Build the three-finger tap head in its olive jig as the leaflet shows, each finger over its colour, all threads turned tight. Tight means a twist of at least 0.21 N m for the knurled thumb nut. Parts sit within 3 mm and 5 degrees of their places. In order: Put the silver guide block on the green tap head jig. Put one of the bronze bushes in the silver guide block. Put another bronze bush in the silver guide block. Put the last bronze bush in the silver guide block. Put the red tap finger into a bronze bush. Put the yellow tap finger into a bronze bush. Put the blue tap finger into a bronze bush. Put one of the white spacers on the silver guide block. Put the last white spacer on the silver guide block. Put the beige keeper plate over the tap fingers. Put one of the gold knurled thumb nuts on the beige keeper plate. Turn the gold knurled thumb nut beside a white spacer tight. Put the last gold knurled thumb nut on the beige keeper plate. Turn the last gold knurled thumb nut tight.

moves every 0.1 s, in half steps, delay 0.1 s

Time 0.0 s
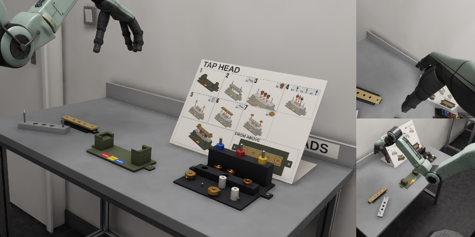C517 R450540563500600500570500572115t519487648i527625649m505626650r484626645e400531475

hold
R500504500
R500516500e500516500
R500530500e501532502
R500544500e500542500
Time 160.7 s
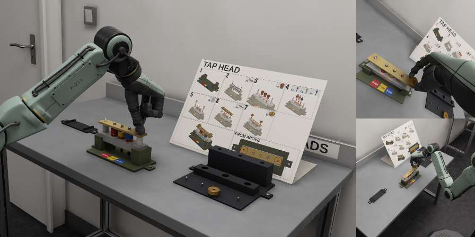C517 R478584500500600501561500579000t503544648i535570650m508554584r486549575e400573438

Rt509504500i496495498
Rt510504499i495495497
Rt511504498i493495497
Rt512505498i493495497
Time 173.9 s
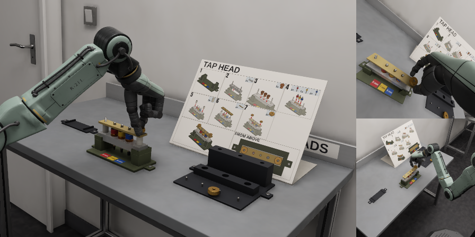C517 R478584500500600501561500579007t502538649i537576650m508554584r486549575e400573438

Rt506509499i496491498
Rt508509499i494491498
Rt508505500i495494499
Rt508504500i495494498
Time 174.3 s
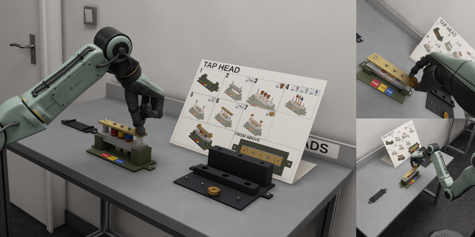C517 R478584500500600501561500579000t503544648i536571650m508554584r486549575e400573438

Rt509504499i495495497
Rt510504498i494495497
Rt511505498i494495497
Rt511506498i493494498
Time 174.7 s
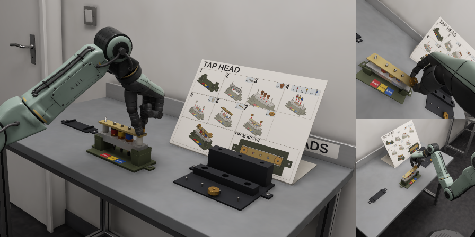C517 R478585500500600501561500579005t508540649i531574650m508554584r486549575e400573438

Rt511507498i494493498
Rt510508498i494493498
Rt509509498
Rt504499500i498501500
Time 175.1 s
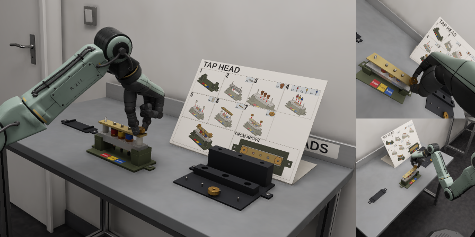C517 R478585500500600501561500579010t515537649i523577650m508554584r486549575e400573438

Rt502497500i500504500
Rt500497499
Rt494498499i505502499
Rt488502500i512498500
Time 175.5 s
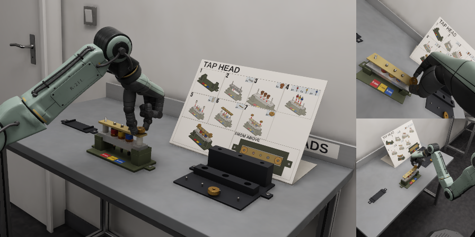C517 R478584500500600501561500579015t518533649i521581650m508554584r486549575e400573438

Rt484507500i515494500
Rt487509500i512492500
Rt495509499i504492499
Rt504509500i498491499
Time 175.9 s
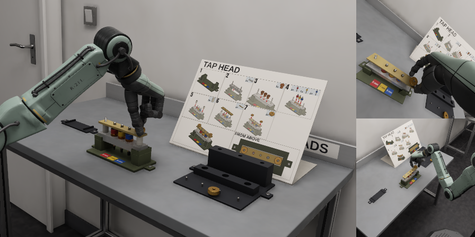C517 R478584500500600501561500579007t502538649i537575650m508554584r486549575e400573438

Rt508510499i494491498
Rt508506500
Rt508505500
Rt509504499i496495498
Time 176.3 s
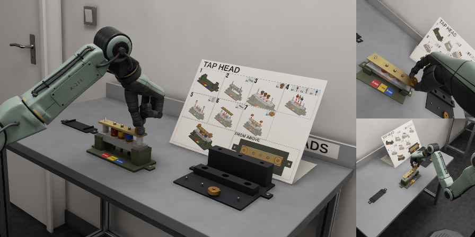C517 R478584500500600501561500579000t503544649i535571650m508554584r486549575e400573438

Rt510504499i494495498
Rt511504499i493495498
Rt511505498i493495497
Rt511506498i493494497
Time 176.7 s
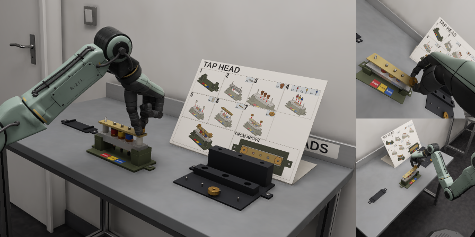C517 R478584500500600501561500579005t508540649i531574651m508554584r486549575e400573438

Rt511508497i494493497
Rt510509498i496492498
Rt505500500i497500500
Rt503498500i499503500
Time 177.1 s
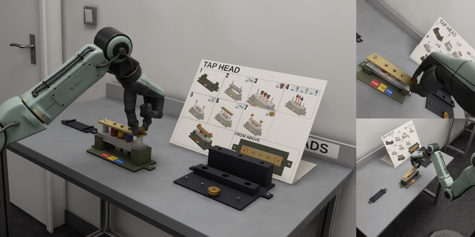C517 R478585500500600501561500579010t516536649i522577650m508554584r486549575e400573438

Rt501496500i500504500
Rt497498499i503503499
Rt490501500i509500500
Rt485505500i514495500
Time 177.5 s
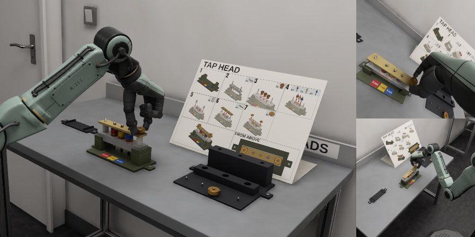C517 R478584500500600501561500579016t517533649i523581650m508554584r486549575e400573438

Rt485509500i514492500
Rt492509500i507492500
Rt501509499i500492499
Rt507510499i495491498
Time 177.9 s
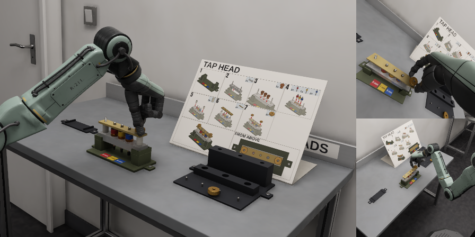C517 R478584500500600501561500579003t501542649i538573650m508554584r486549575e400573438

Rt508509499i495491498
Rt508505500i496494499
Rt509504499i496494498
Rt510503499i495495497
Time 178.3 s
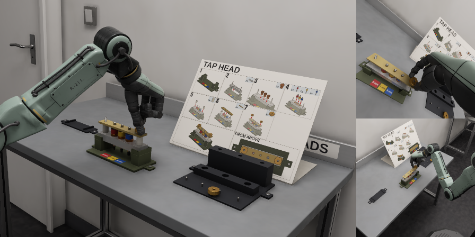C517 R478584500500600501561500579000t504544649i535571650m508554584r486549575e400573438

Rt511504499i494495498
Rt511505499i493495498
Rt512506498i493494498
Rt511507497i493493497
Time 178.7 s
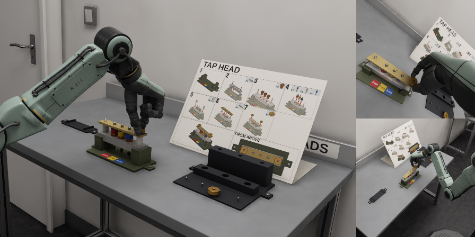C517 R478584500500600501561500579006t509539649i530575651m508554584r486549575e400573438

Rt511508497i495492497
Ri497492498
Rt504499500i498502500
Rt502496500i499505500
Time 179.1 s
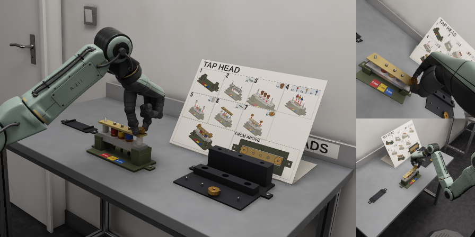C517 R478585500500600501561500579011t517536649i521577650m508554584r486549575e400573437

Rt500497500i501504500
Rt494499500i507501500
Rt487503500i513497500
Rt484508500i514493500
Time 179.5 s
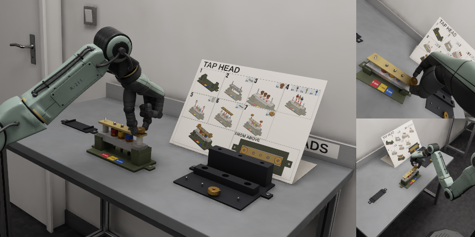C517 R478584500500600501561500579016t516533649i524581650m508554584r486549575e400573438

Rt489509500i510492500
Rt497509499i503492499
Rt505509499i497491498
Rt508509499i495490498
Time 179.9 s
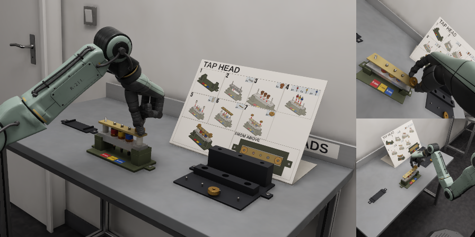C517 R478584500500600501561500579000t502543648i538571650m508554584r486549575e400573438

Rt508505500i495493498
Rt508505500i495494498
Rt509504500i495495498
Rt510504499i494495497
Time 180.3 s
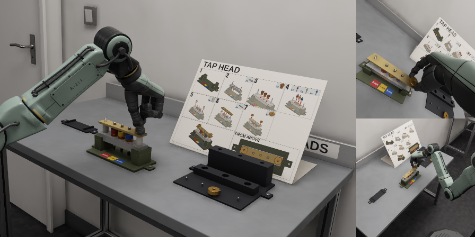C517 R478584500500600501561500579000t503544648i534572650m508554584r486549575e400573438

Rt512504499i493495498
Rt513504498i493495497
Rt513505498i493494497
Rt513507498i494493497
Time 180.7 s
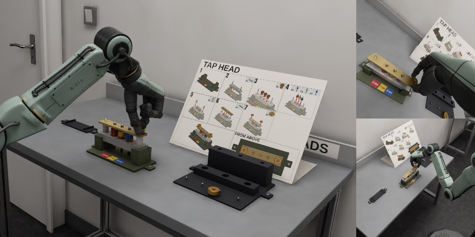C517 R478585500500600501561500579007t509539648i527576650m508554584r486549575e400573438

Rt512507498i496492498
Rt509507499i499493499
Rt507502499i500498499
Rt506496501i500504500
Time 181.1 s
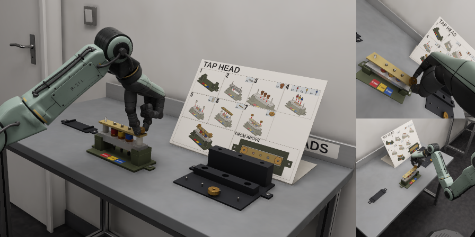C517 R478585500500600501561500579009t513538648i521577650m508554584r486549575e400573438

Rt505495501i499505500
hold
Rt501498500
hold
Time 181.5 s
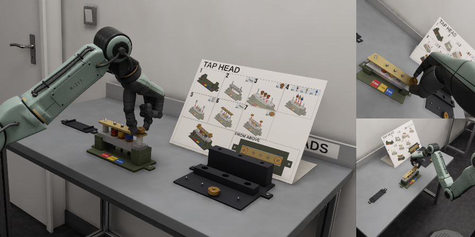C517 R478584500500600501561500579016t518533649i521582650m508554584r486549575e400573438

hold
Rm500500501
Rt500499500i499499500m500499505r501499504
Rr501499505
Rm500501502
Rt500495501i499506501
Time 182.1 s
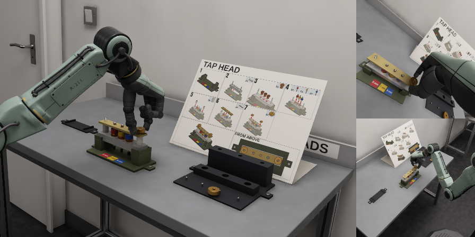C517 R478584500500600501561500579017t519532649i520582650m508553588r487548579e400573438

Rt500482502i499519502m500501500
Rt501468501i499534500m500499501
Rt501464498i500534497
Ri501522496m500499501
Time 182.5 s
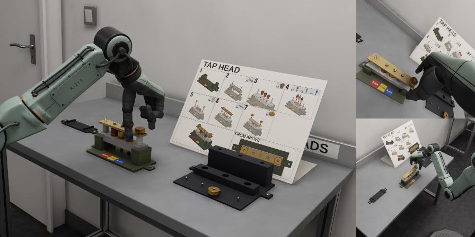C517 R478584500500600501561500579046t519513651i519603652m508554588r487548580e400573438

Rt500486497
hold
Ri500501500
hold
hold
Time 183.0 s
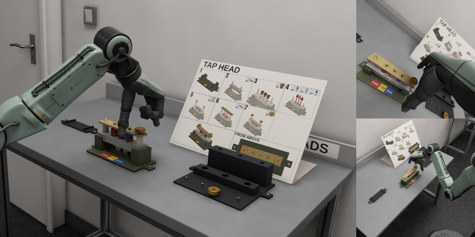C517 R478584500500600501561500579083t519487647i520625648m508553589r487548580e400573438

hold
R500502500500494500500t500506501i500499500
R500502500499488498500t500510501i500495501
R500502500500486500500t500512501i500493501
R501502502500486500500t500511500i500491501
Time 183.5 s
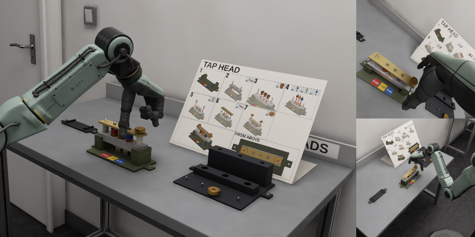C517 R478585500500600500558500582076t520493648i520623649m508553589r487548580e401573438

R501504502500484500500t500510500i500490500
R500504500498484501500t500510500i500490500
R500502500498486501500t500509497i500490500
R500502500500486500500t501511490i500490497
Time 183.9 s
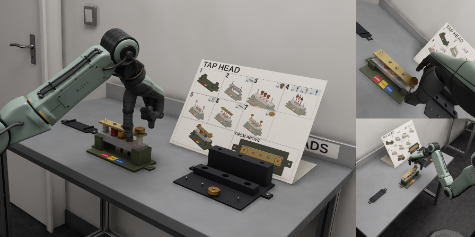C517 R478585500500600500548500588056t520506649i520609650m508553589r487548580e403572438

R500502500500486500500t502511483i500490490
R500502500500486500500t501507486i501490486
R502502499500486500500t501506490i502491485
R500502500500486500500t501507496i502491491
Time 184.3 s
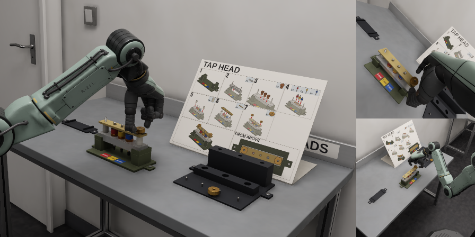C517 R478586501500600499538501593034t521521633i520594640m508553589r487548580e405571438

R501502502500486500500t501505498i500501502
R501502502500484500500t500507498i499499503m500500498r500500498
R500504500500484500500t500498500i501499498m499500500r499500500
R500502500500486500500t500499500i501498495m500500501r500500501
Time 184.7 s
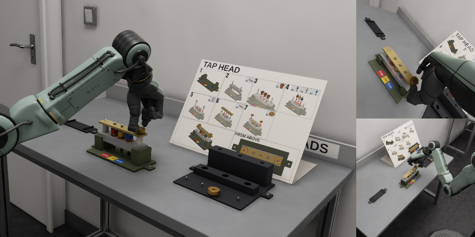C517 R478586501500600499529500596025t522527629i521590635m508553589r487548580e407571438

R500502500500486500500r500500501
R500502500500486500500t500501500i500498499
R500502500500486500500t500503499i501495499m500500499r500500499
R501502502500486500500t500501500i500499500m499500500r500500499
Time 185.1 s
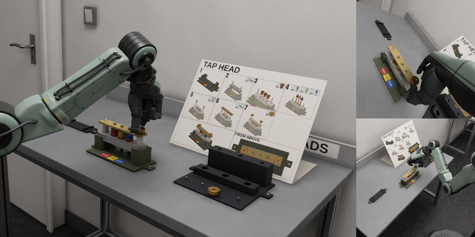C517 R478587501500600499516500599024t522527629i522587630m508553590r487548580e409570439

R501502502500486500500i500500501r500500501
R501502502500486500500i500501500r500500501
R500502500t500499500
Rm501500500
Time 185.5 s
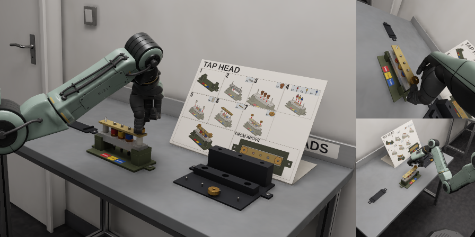C517 R479587501501600500506500600022t522528629i522585631m507553590r487548580e412569440

hold
hold
R500500500501498502500t500503500i500497500
R499500498t500507500i500494500
Rt500510500i501491501
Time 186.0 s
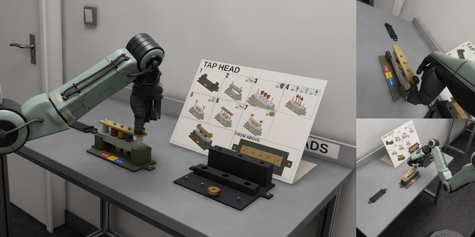C517 R479588501500600500504500600022t522528629i523585630m508553590r487548580e412568440

Rt500504500i500499500
Rt500500499i500498499m500500499r500500498
Rt501503497i501495497m500499496r500500496
Rt501509496i502489496
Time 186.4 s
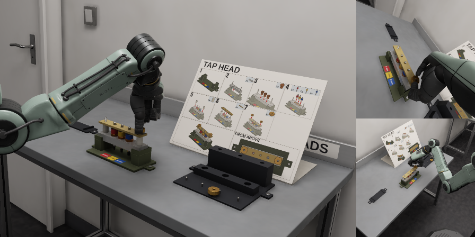C517 R478588501500600500503500600012t522535628i523579630m508553589r487548580e412569439

Rt501510497m500500496r500500496
Rt501511497i502490497m500500496r500500497
Rt501511496m500500496r500500497
Rt501511496i502489496m500500496r500501497
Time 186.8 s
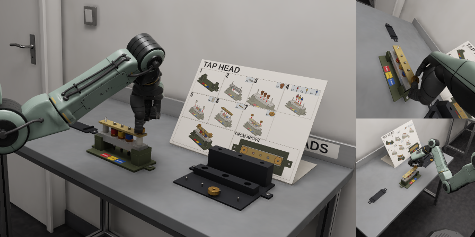C517 R479588501500600500503500600010t522535628i524576630m508552585r487548575e412568440

R498502501t501512495m500500496r500501497
R498502501500502500500
R498502501500512500500i501489495m500500497r500501497
R498504501500524500500
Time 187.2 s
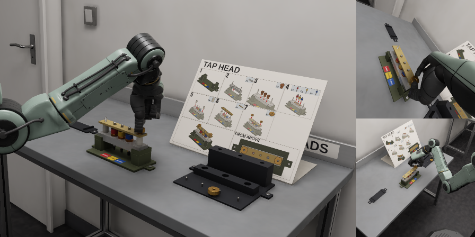C517 R479587501500600500504500600010t523536629i524576630m508552579r487549571e412569439

R498504501498530501500m500501498r500501498
R500502500500532500500
R502502499500532500500m500501499r500501499
R502502499500532500500
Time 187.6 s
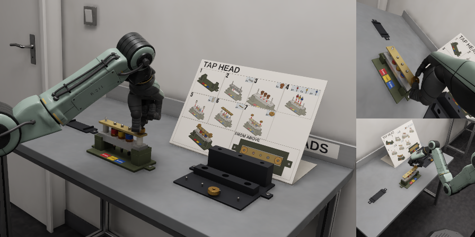C517 R478587501500600500524500597010t520535629i524576630m508553577r486551568e407570438

R502502499500532500500
R500502500500532500500
R502502499499532498500
R500502497499532498500
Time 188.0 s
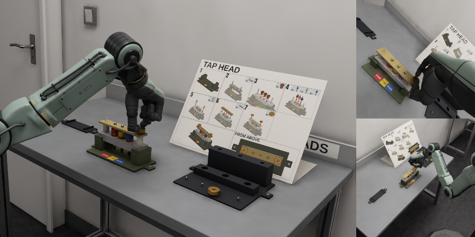C517 R478587501499600500544500590010t519535629i524576630m508554576r486551568e403572438

R499502498500532500500
R500502497500530500500
R500502497500532500500t507512495
R500502497500532500500
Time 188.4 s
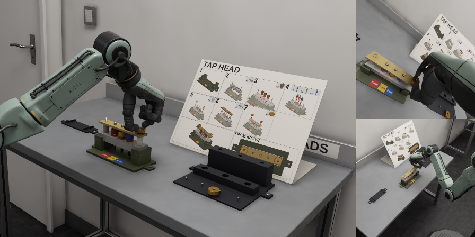C517 R478587501500600500563500577010t518536629i524576630m508554576r486551568e398573437

R500502497500532500500
R500502497500530500500
R500502497500518500500
R500502497500508500500
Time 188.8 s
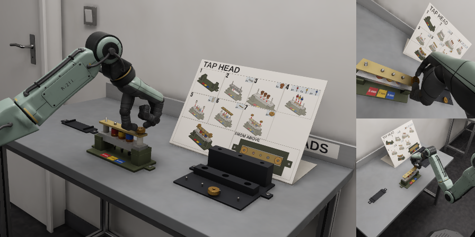C517 R478587500500600500581500559010t519535629i524576630m508554576r486551568e396574438

hold
hold
Ri501490496
Rt506508500i500495503
Rt503493514i497512517m500499504r500500501
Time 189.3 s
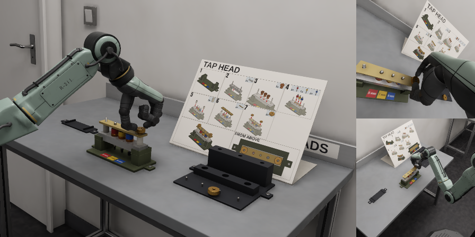C517 R478587500500600500582500557010t519536629i524576630m508554576r486551568e395574438

Rt501472520i496536520m500498508r500498505
Rt498456516i496546511m500499511r500499508
Rt500464505i499532500m500500509r500500508
Rt499479498r500499506
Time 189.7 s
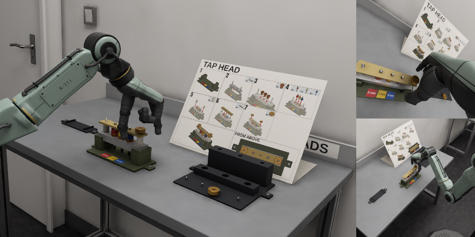C517 R479588500500600500583500556065t520501650i519618650m508552586r487550574e395574437

Rt499491498i501503499r500498504
hold
hold
hold
